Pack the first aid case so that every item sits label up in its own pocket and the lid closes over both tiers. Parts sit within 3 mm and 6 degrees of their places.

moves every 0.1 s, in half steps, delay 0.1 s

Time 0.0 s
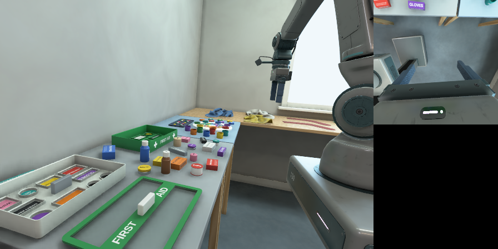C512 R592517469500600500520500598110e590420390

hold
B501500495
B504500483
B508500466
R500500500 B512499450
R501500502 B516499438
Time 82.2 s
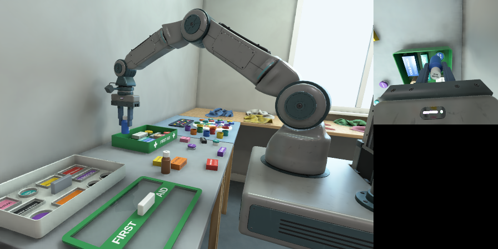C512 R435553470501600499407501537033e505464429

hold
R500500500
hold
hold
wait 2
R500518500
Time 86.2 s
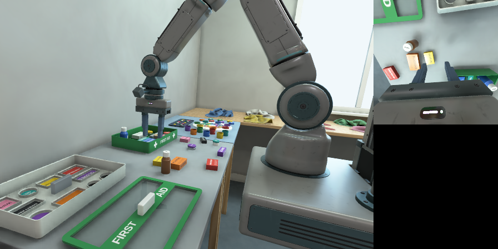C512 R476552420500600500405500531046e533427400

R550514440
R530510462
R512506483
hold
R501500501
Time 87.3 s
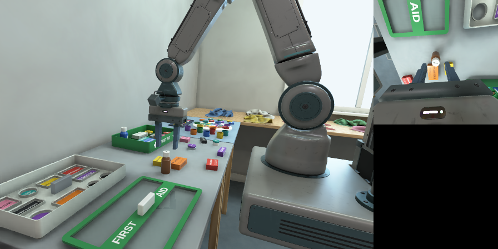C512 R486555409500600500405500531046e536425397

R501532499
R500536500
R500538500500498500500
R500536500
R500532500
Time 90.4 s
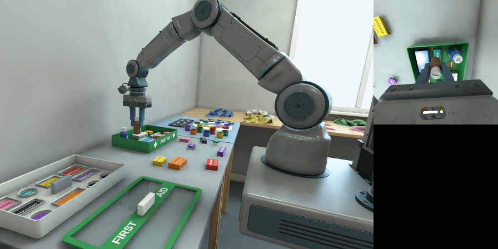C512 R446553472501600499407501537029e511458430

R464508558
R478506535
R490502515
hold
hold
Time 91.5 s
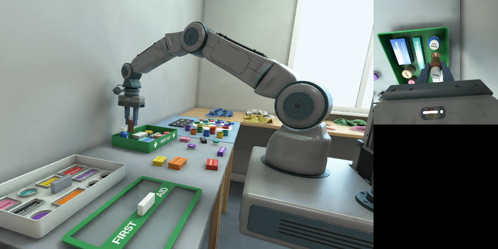C512 R439556483500600500407500537029e507468435

R500546500
R500544500
R500534500
R500522500
R500512500
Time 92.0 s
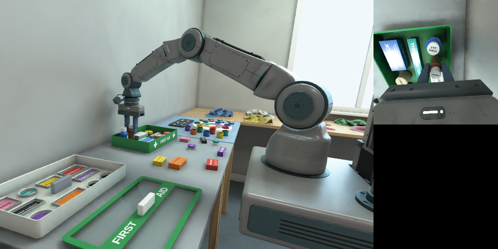C512 R439565483500600500407500537029e506473437

R500508500
hold
hold
hold
R500498500500500500509
hold
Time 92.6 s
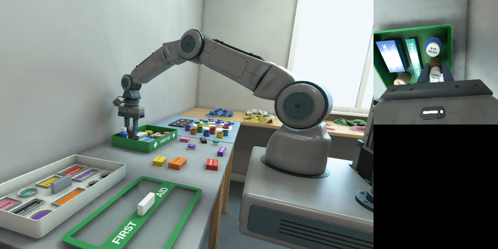C512 R439566483500600500407500537038e505473437

hold
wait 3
R501484499
R501466499
R500442500
R499432496500500500490
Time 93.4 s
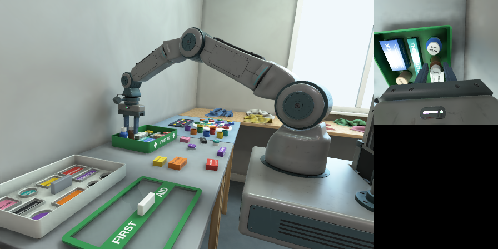C512 R439562483500600500407500537038e507470436

R496434476
R494450448
R488468414
R484482389500498500500
R483494374
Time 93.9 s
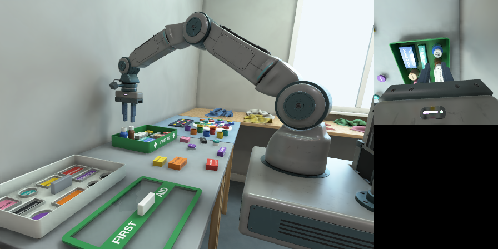C512 R437548470500600500407500537028e508457426

R483502371500496500500
R483510371
R482512372500496500500e487476435
R482516372
R482516372500496500500
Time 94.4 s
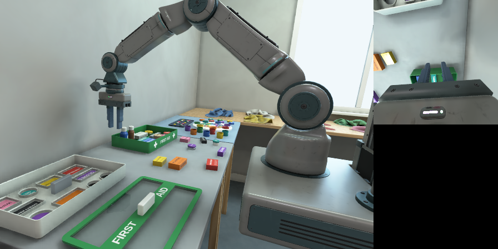C512 R433550436500600500406500534028e506449409

R485520373499496499500
R482520372499496499500
R482520372500496500500
R483522374500496500500
R483522374
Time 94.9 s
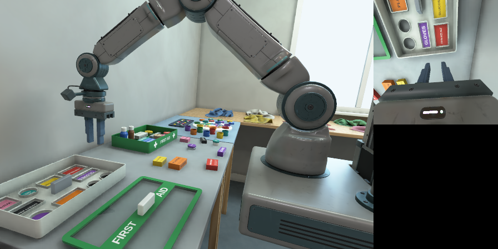C512 R429555403500600500405500531028e502449395

R482522375500498500500
R485518387500498500500
R487516404
R491510433
R493508459
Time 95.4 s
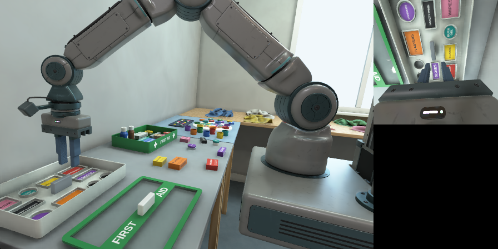C512 R425560374501600501404500530028e497453382

R497502483499498501500
R500500494
hold
hold
hold
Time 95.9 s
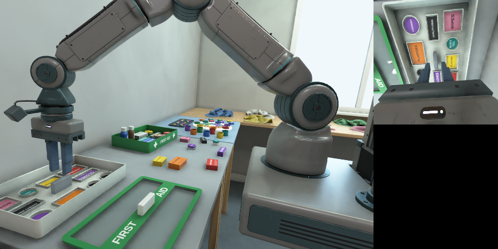C512 R425561370500600500404500529028e497453381

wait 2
R500510500
R500522500
R500532500
R500536500
R501534501
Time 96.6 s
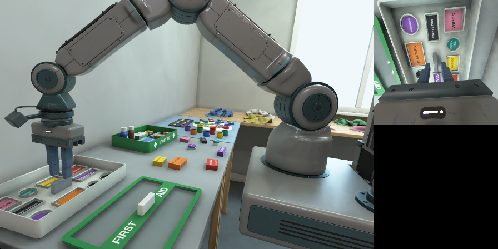C512 R424566370500600500404500529028e495456381

R501526501
R500516500
hold
hold
R500498500500502500480
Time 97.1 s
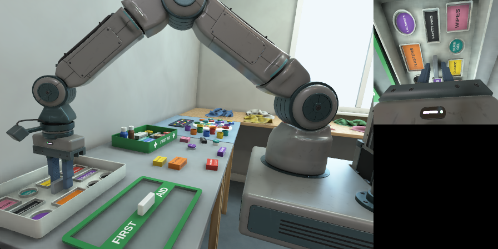C512 R425571370500600500404500529028e494458381

hold
hold
hold
hold
hold
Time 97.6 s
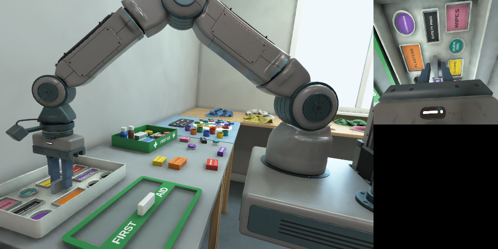C512 R425570370500600500405500530011e494458380

hold
hold
R501488501500500500495
R501478504
R507464513500502500500
R515456527500506500500
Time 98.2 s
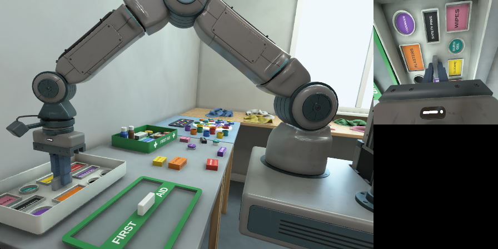C512 R425567371500600500405500530012e495456381

R525452548500518500500
R534458564500532500500
R537466573500542500500e534462515
R537470573500548500500
R533474568500550500500
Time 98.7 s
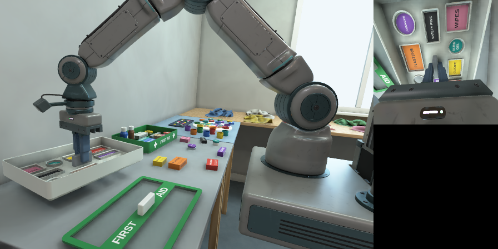C512 R433557387500600500418500557012e504445386

R532478567500552500500
R529480561500552500500
R529482558500550500500
R525482557500550500500
R523486555501550499500
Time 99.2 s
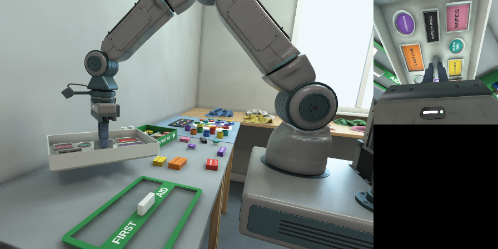C512 R441552403500600500453500588012e510440389

R522486554501550499500
R521486553500552500500
R521486553500552500500
R519488551500550500500
R518490550500550500500
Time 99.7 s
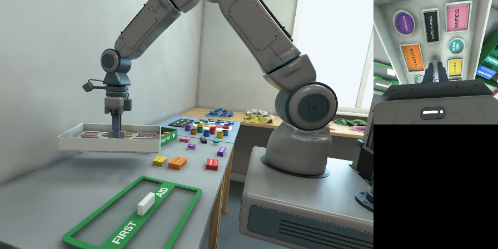C512 R446549417501600500499500600012e512439391

R516490551500550500500
R515488553500550500500
R515490553500550500500
R513490551501552501500
R513492551500552500500
